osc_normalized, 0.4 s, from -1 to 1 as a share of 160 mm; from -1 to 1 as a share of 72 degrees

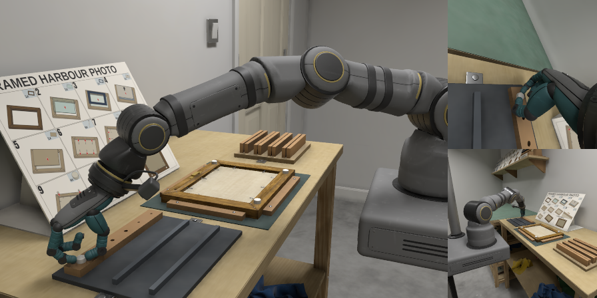R 534 465 18, 0 0 -100, 71 70 0, 4, tips 14 26 91, 15 49 92, 5 37 62. Base. Camera 108 904 352, 39 -88 -27, -91 -40 0

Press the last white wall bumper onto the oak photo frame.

[-0.001, -0.001, 0.004, 0.000, 0.000, 0.000, 0.99, 0.005, 0.019, -0.017, 0.004, -0.011, -0.015, 0.000, 0.001, -0.015, 0.000, 0.000, 0.000]
